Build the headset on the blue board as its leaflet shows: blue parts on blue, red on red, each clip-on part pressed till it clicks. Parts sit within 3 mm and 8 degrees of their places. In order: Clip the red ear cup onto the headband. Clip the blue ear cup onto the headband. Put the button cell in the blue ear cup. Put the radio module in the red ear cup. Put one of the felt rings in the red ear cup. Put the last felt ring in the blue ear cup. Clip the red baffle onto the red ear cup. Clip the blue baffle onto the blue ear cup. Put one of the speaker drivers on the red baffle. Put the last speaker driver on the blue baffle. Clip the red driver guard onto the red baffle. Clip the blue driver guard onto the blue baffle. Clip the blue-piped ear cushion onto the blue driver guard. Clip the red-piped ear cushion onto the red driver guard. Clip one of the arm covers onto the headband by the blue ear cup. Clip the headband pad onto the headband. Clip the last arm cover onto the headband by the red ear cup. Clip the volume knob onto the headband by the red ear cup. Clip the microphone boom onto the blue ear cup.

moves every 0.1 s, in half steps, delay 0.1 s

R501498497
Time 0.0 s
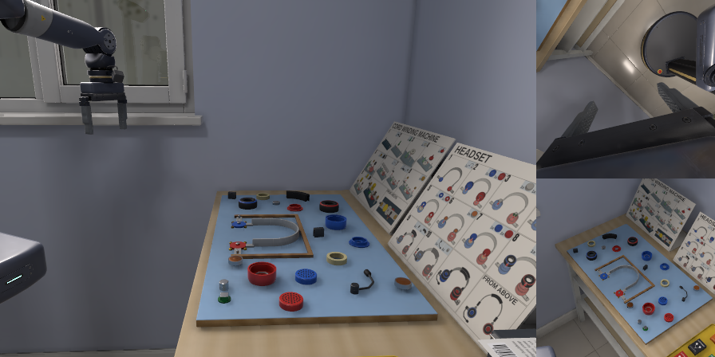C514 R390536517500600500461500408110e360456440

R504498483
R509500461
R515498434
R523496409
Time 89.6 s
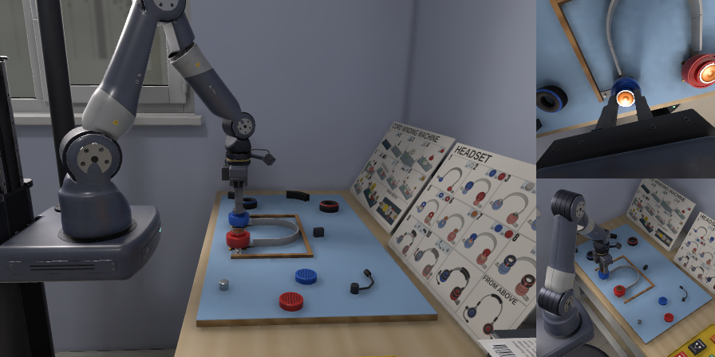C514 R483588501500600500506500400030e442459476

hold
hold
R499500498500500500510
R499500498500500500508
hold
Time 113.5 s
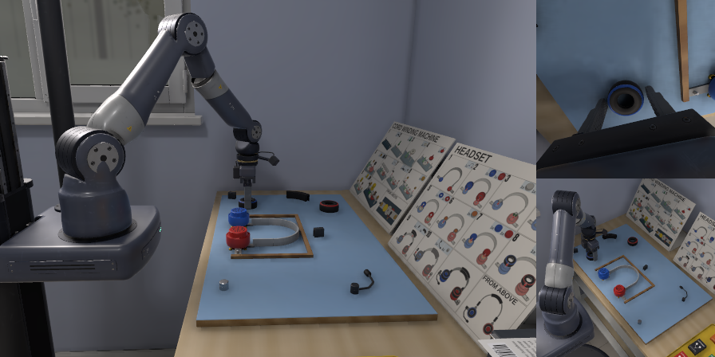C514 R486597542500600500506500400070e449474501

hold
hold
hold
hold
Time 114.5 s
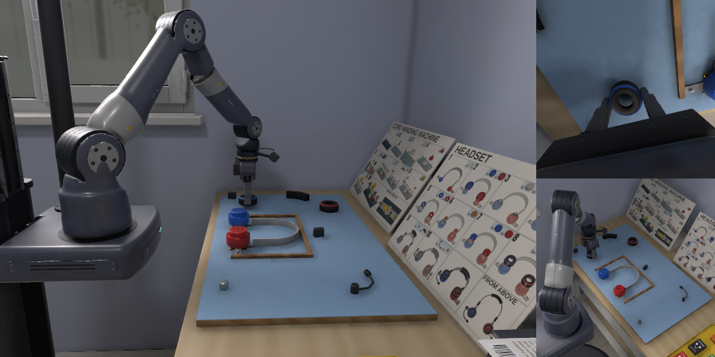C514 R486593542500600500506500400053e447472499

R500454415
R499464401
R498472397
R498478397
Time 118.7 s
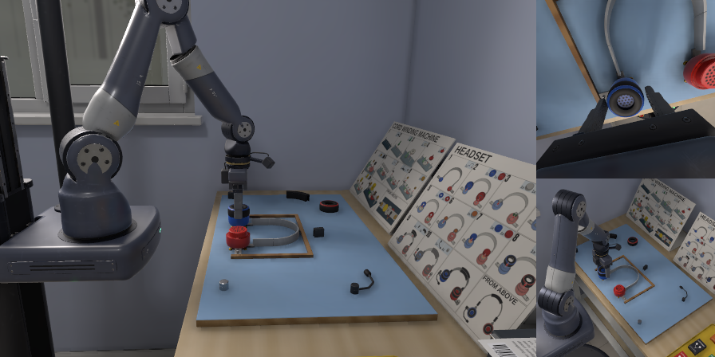C514 R482590501500600500506500400069e443460477

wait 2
R499456498
R506418501
R531422516
R562450530
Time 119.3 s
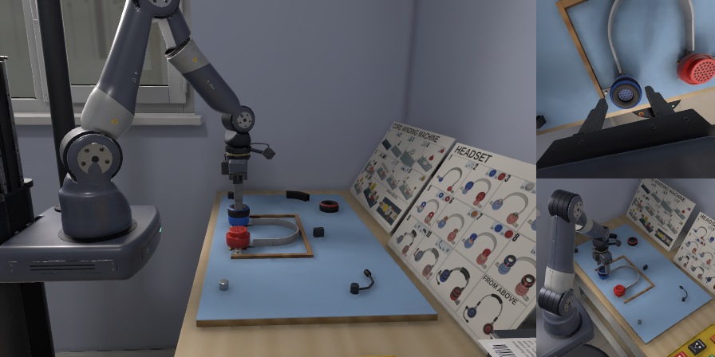C514 R483581501500600500506500400069e437456473

R584478542
R593496545
R594510547
R594516547
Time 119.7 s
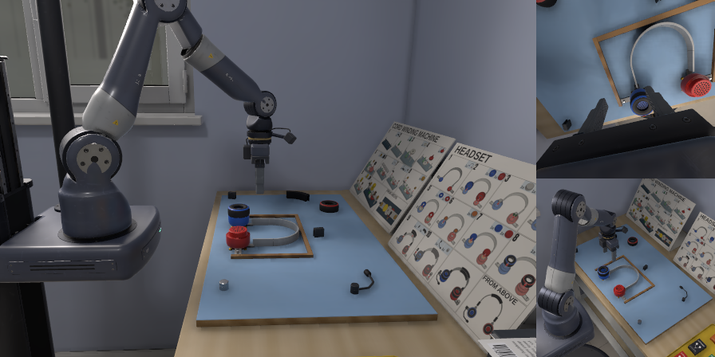C514 R499575510500600499506499400069e444460477

R593518545
R593520545502500499500
R591524546
R588526546
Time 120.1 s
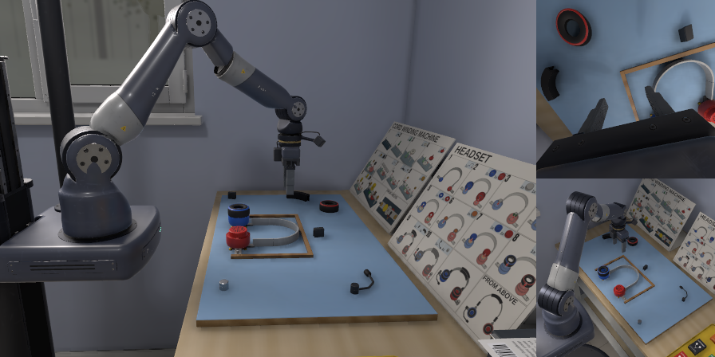C514 R520579520500600500506500400069e459472485

R588526546
R587526544
R576526537
R563522531
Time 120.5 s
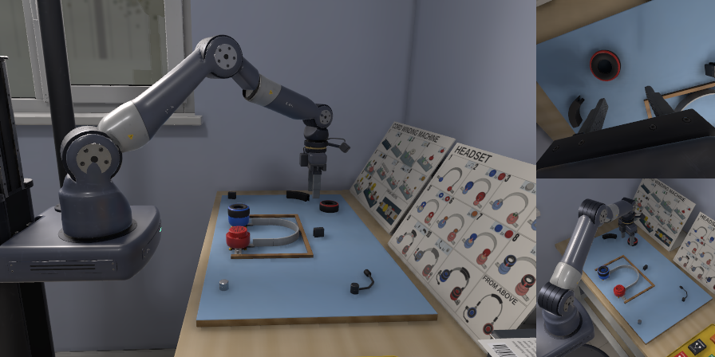C514 R539585530499600500506500400069e472490492

R545516521
R529510512
R513504506
hold
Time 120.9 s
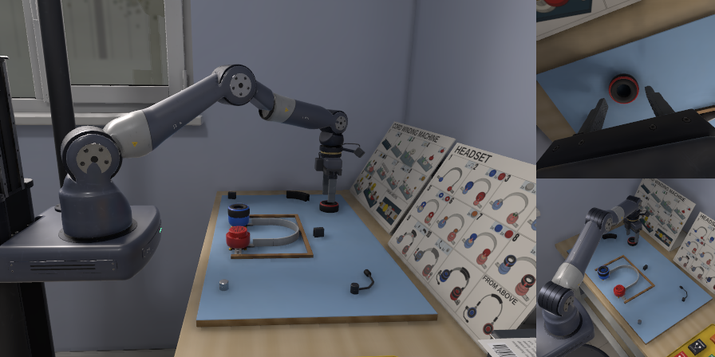C514 R549589536500600500506500400069e479504496

R500498500
R499498498
R499500498
R499512498
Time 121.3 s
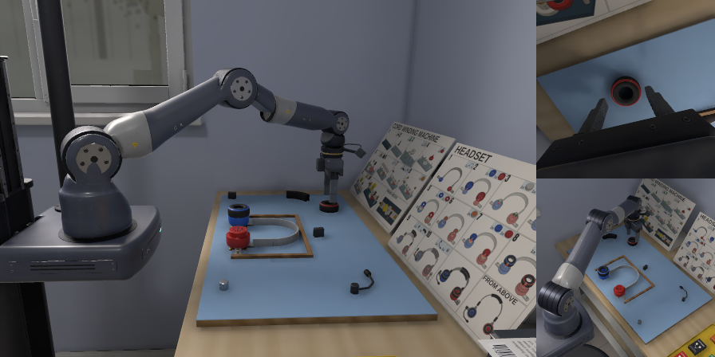C514 R550590536500600500506500400069e480505496

R497526499
R496530498
R496524498
R499516498
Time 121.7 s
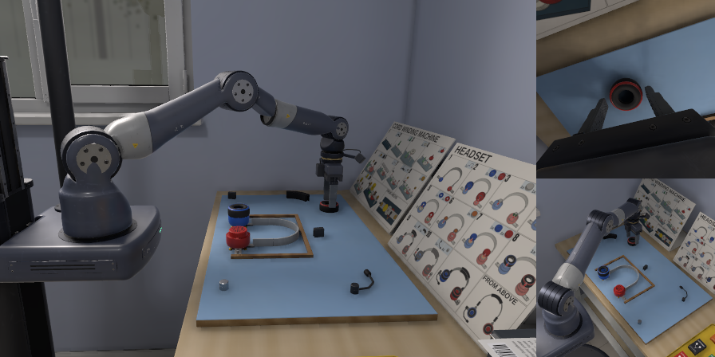C514 R550594536500600500506500400069e480507496

R499512498
hold
hold
R498498497500500500482
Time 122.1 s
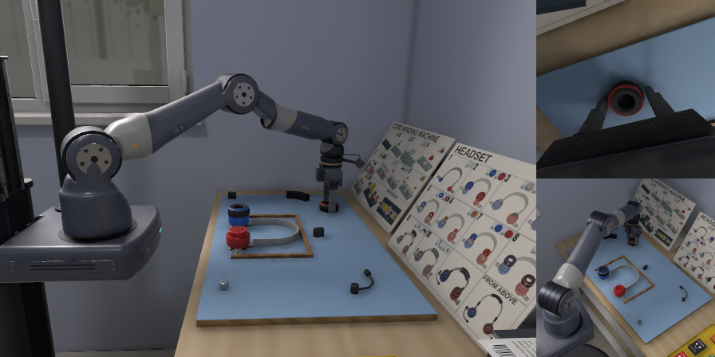C514 R550597536500600500506500400069e481509496

hold
R499498498
hold
hold
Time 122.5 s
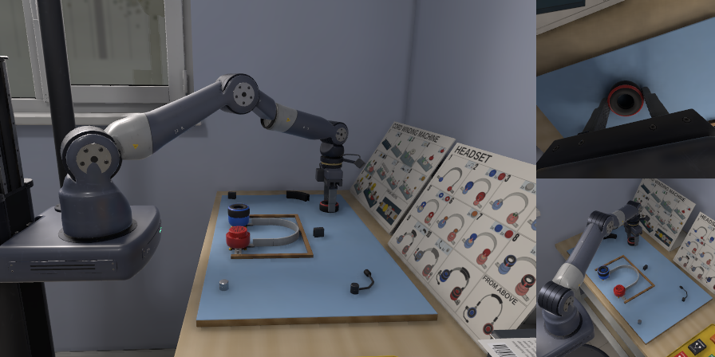C514 R550597536500600500506500400057e481509496

hold
hold
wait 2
R496496498
hold
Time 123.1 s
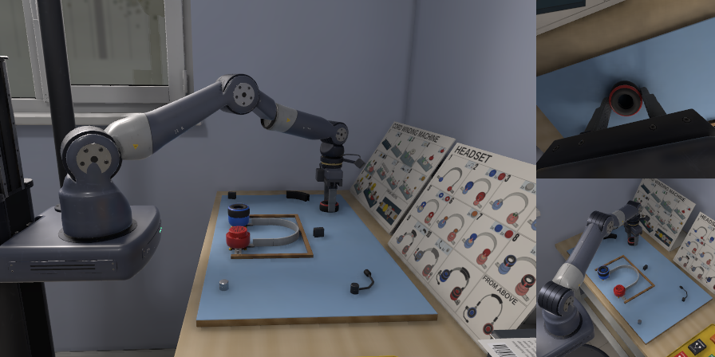C514 R550597536500600500506500400054e481509496

hold
hold
R499480498
R494462494
R474454471
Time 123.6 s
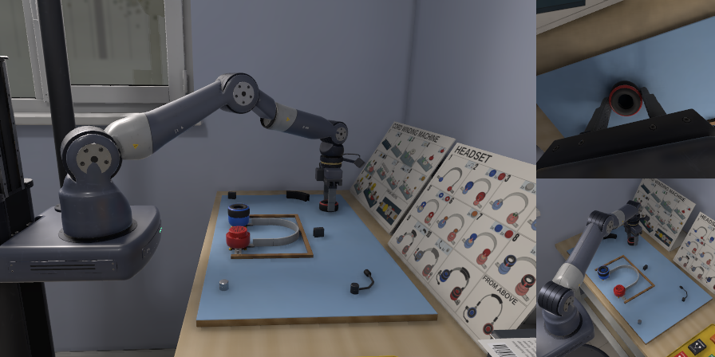C514 R550596536500600500506500400054e480508496

R452460443
R435466425
R427472419
R426478417
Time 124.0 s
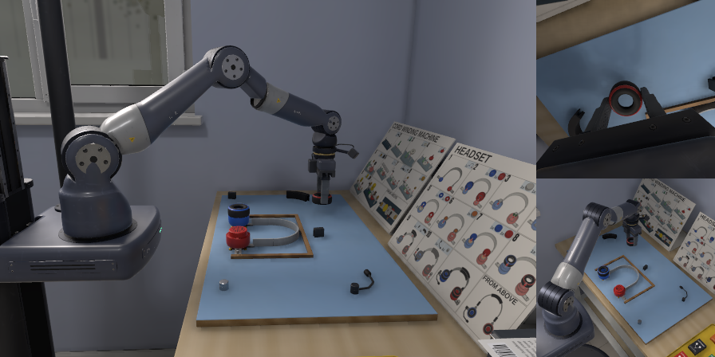C514 R541588526500600500506500400054e474490490

R425480415
R425484415
R423484414
R425486415
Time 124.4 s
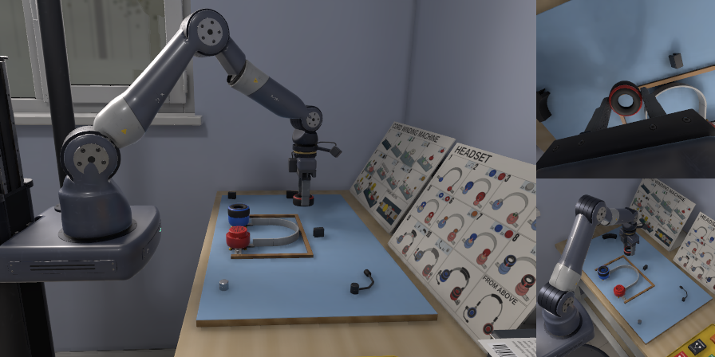C514 R526584508501600500506500400054e463473480

R425488415
R425490415
R425492415
R425494415
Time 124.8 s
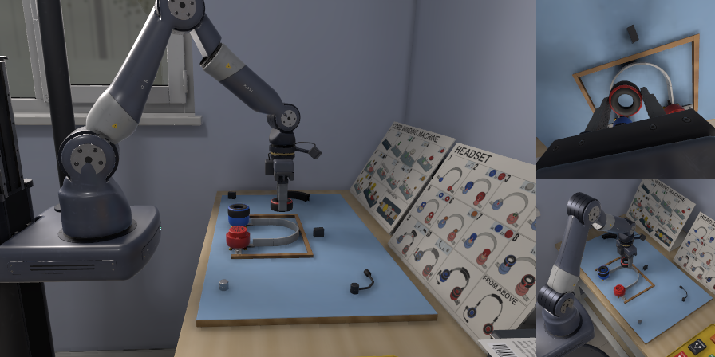C514 R510581490500600500506500400054e452463470

R428496418
R438500428
R448504441
R461506458
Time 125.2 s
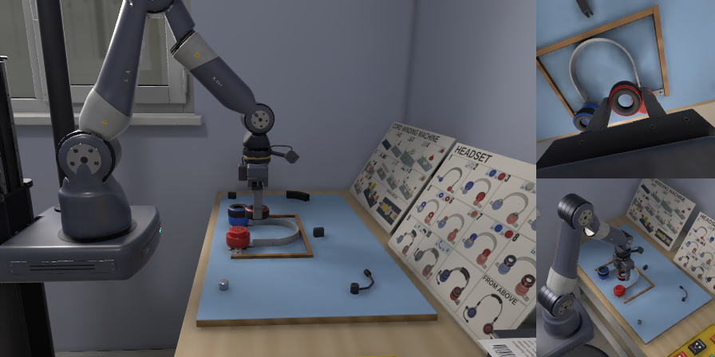C514 R495581473500600500506500400054e442456461

R474506471
R488504484
hold
hold
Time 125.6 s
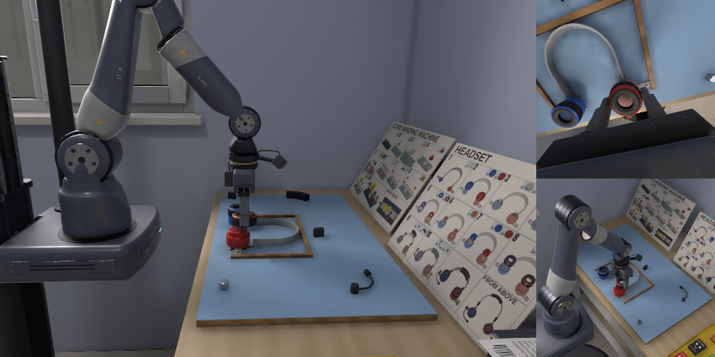C514 R489582466500600500506500400054e439455459

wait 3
R500500500
hold
R500500500
hold
hold
R487504499
R477508498
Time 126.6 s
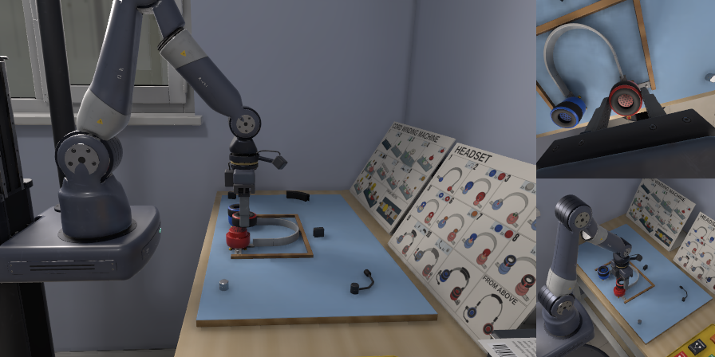C514 R489582466500600500506500400054e439455459

R480512498
R488512500
R493512500500500500505
R497508499
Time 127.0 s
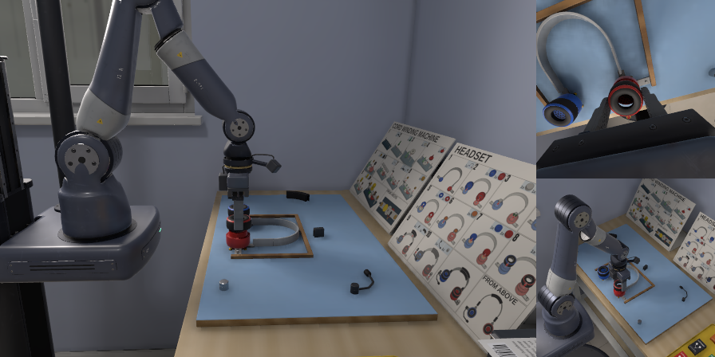C514 R485585466500600500506500400056e439455459

R499506498
R499506498
R499504498
hold
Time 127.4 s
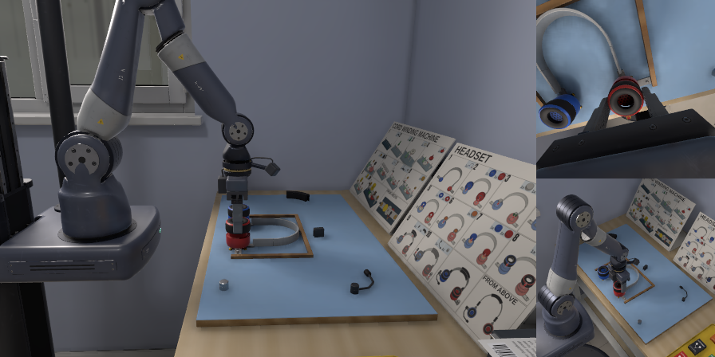C514 R485586466500600500506500400058e440455459

hold
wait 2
R500508500
R500516500500500500490
R499516498
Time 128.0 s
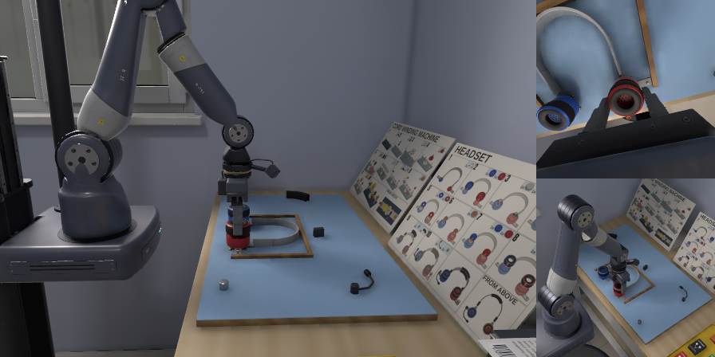C514 R485588466500600500506500400059e441456460

R499512498
R499514498
R499518498
hold
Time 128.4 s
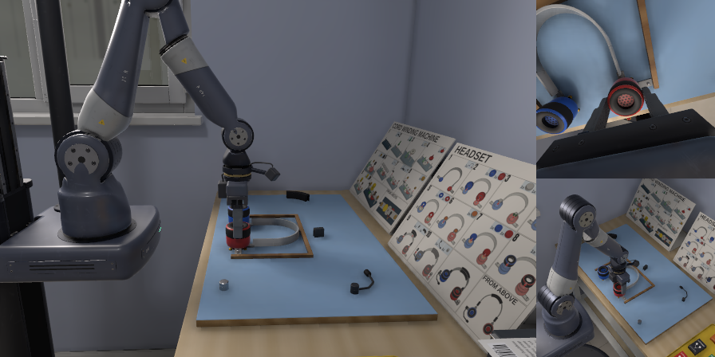C514 R485589466500600500506500400059e443457460

hold
R499508498
R499502498501500502510
hold
R500502500500500500500
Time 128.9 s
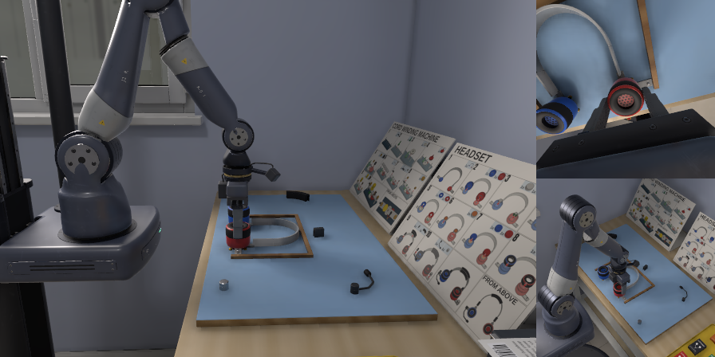C514 R485589466500600500506500400063e443457460

R500498500
hold
hold
hold
R499458498
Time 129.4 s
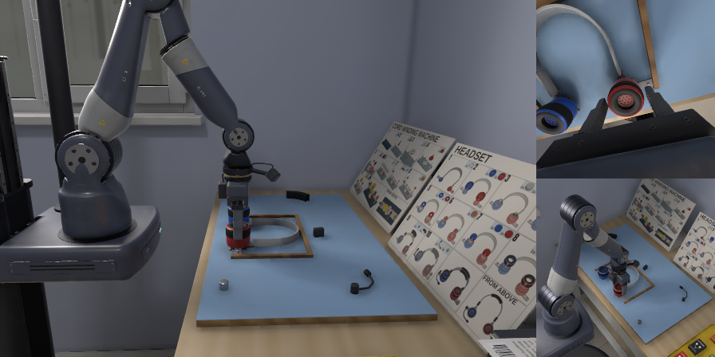C514 R485589466500600500506500400069e443457460

R499422506
R491434539500504500500
R487472577500506500460
R488494596500508500460
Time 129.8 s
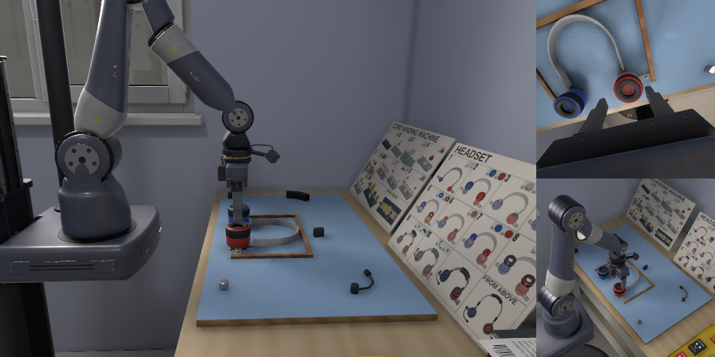C514 R484578470500600500505500400069e433453459

R487502598500508500460
R485508600501508502464
R485510602501508502500
R485510600502508499500
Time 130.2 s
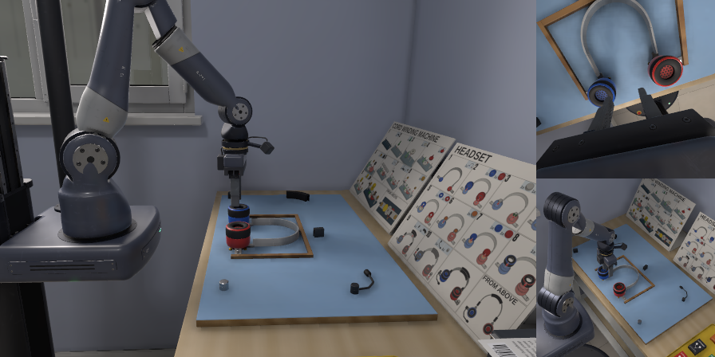C514 R482578491500600499499499400042e433454467

R485510600502508499500
R485512600501508502500
R485514600501508502500
R487514598502508499500
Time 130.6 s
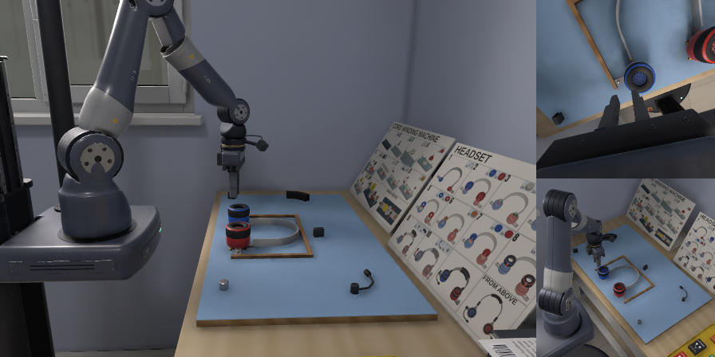C514 R478580513500600499493499400024e436457478

R487514598502508499500
R485516600503508501500
R486516597503508501500
R486516597500508500500
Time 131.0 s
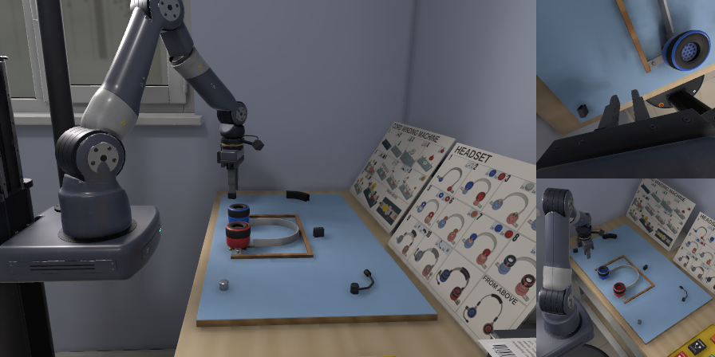C514 R476583534500600500487500401024e438462491

R488518596500508500500
R489518583503508501500
R490514566503508501500
R493510545502508499500
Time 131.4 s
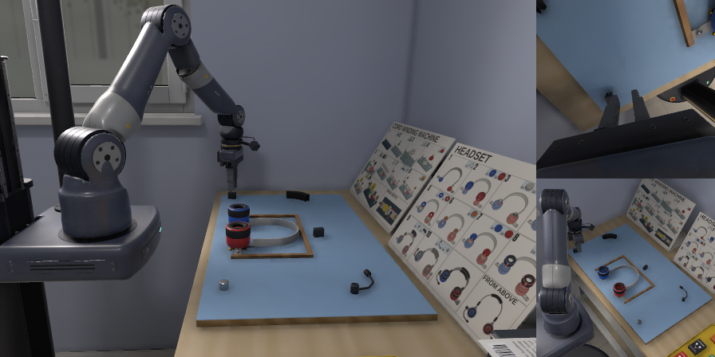C514 R473587555500600499481499402024e439470503

R494508532502506499500
R498504515
hold
hold
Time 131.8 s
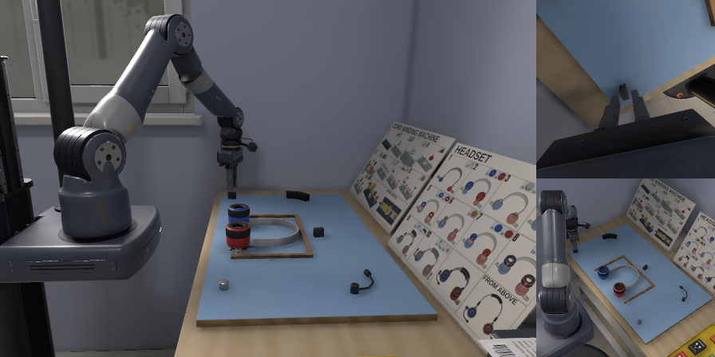C514 R472590562500600500477500403024e439474508

hold
hold
R499512503
R499526506
R499528503
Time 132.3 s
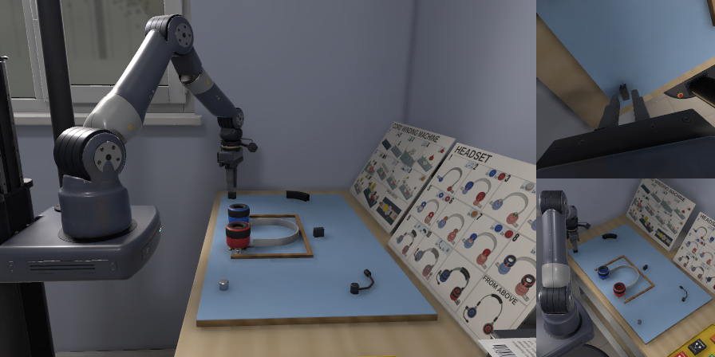C514 R472590563500600500477500403024e439474508

R499522498
R499516498
R499510498
R499504498
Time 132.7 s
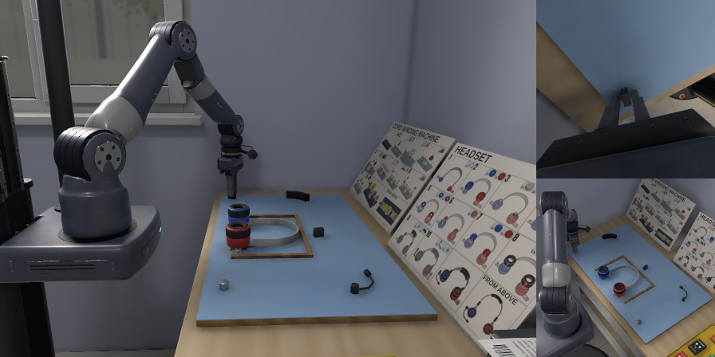C514 R472596563500600500477500403024e440477511

hold
R499500498500500500476
hold
hold
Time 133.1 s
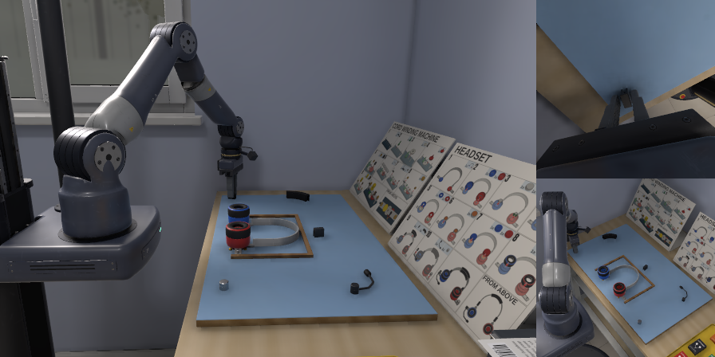C514 R472597563500600500477500403018e441477511

hold
hold
hold
R499480498
R502462492
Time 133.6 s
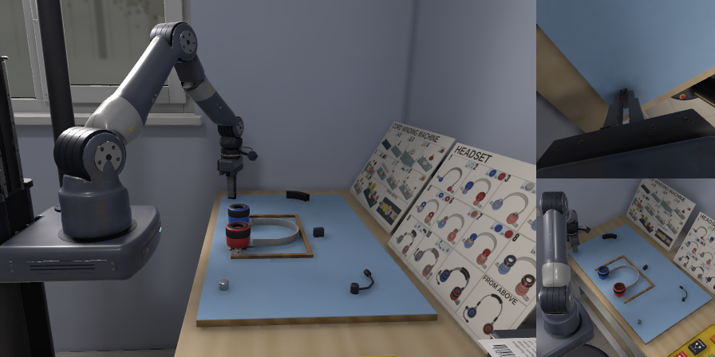C514 R471596563500600500477500403012e441478511

R513458465500494500500
R527466435500490500500
R537476413500488500500
R539484404498488501500
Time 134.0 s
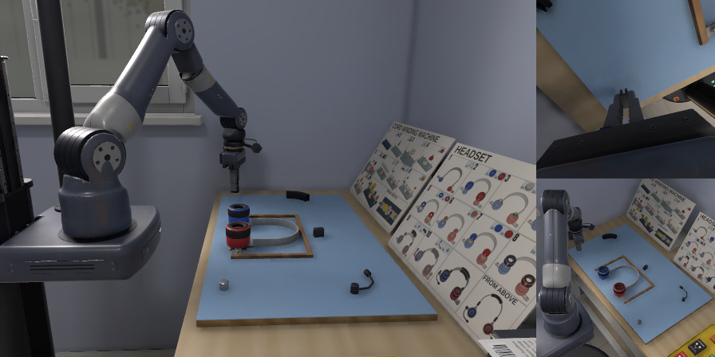C514 R476589554500600500482501402012e440472505

R540490399498488501500
R540494399500490500500
R541496400500490500500
R541498400499488498500
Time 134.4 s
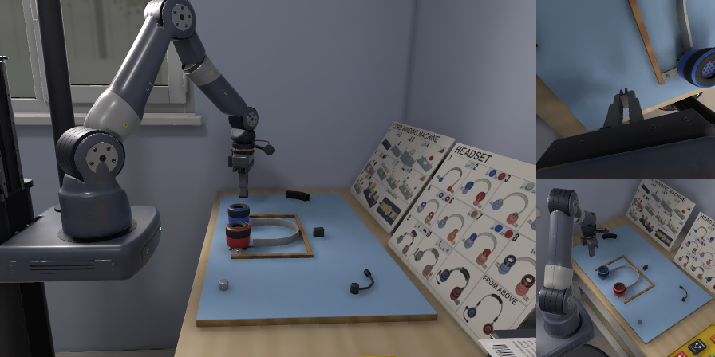C514 R485587533500600501490501400012e443466493

R541502400499488498500
R539506401500488500500
R535508414498488501500
R528510432497488499500
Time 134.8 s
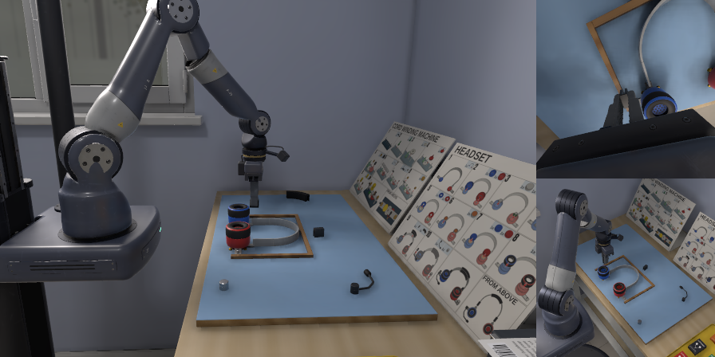C514 R494588512500600501499501400012e448464482

R518510450499490498500
R512510466500494500500
R507504481500496500500
hold
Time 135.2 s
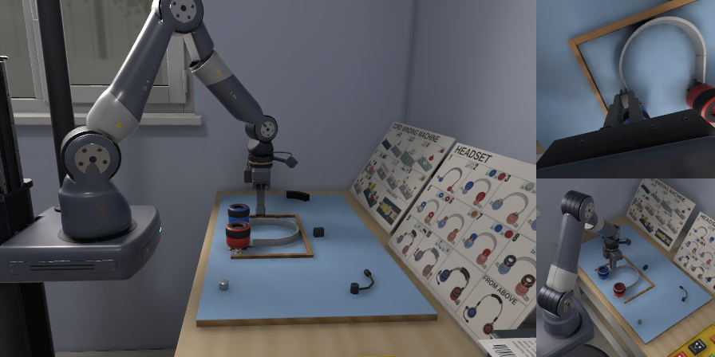C514 R497590502500600500506500400012e451464478

hold
hold
R498504501
R498506501
R500506500
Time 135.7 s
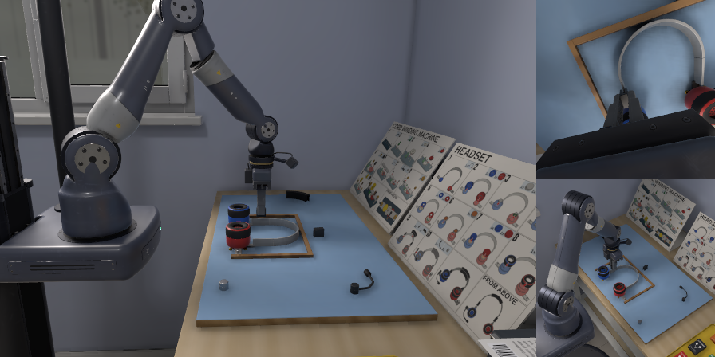C514 R498590502500600500506500400012e452464478

R499506498
R499506498
R499506498
hold
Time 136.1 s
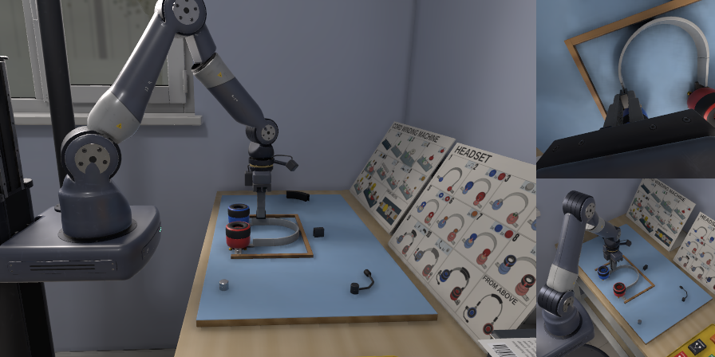C514 R498592502500600500506500400012e453465478

hold
hold
R499506498
R499514498
R499518498
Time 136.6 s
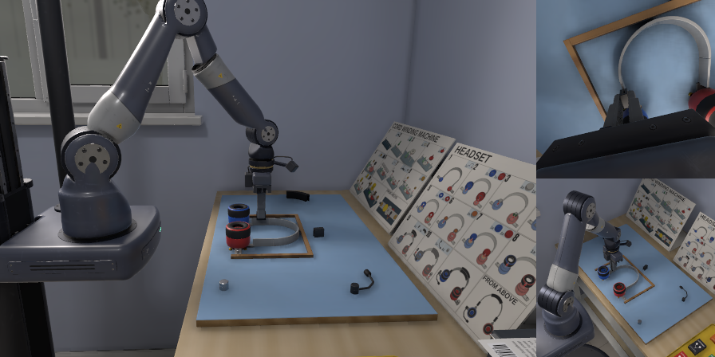C514 R498593502500600500506500400012e453466479

R499516498
R499512498
R499510498
R499512498
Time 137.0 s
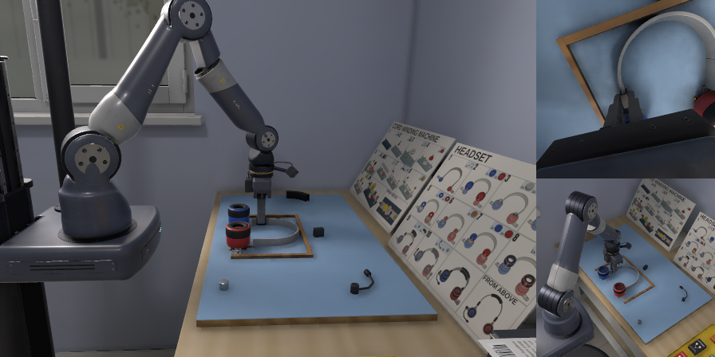C514 R498596502500600500506500400012e455467480

R499516498
R499516498
hold
hold
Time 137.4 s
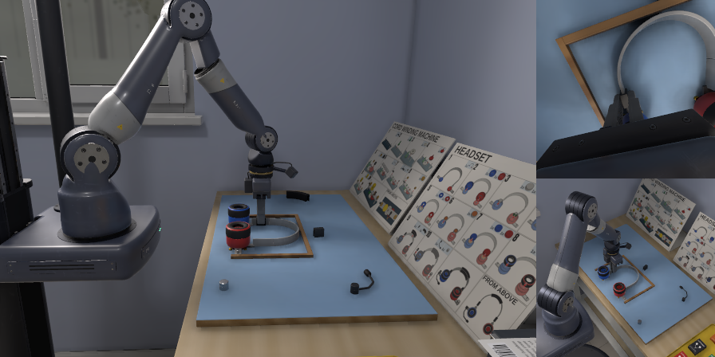C514 R498596502500600500506500400012e456467480

R499508498
R499502498500500500510
R499502498500500500509
hold
R499498498
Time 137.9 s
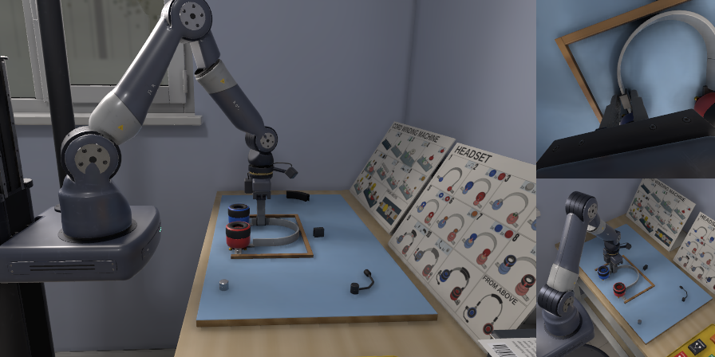C514 R498597502500600500506500400021e455468480

hold
hold
hold
R499466498
R502434506500502500500
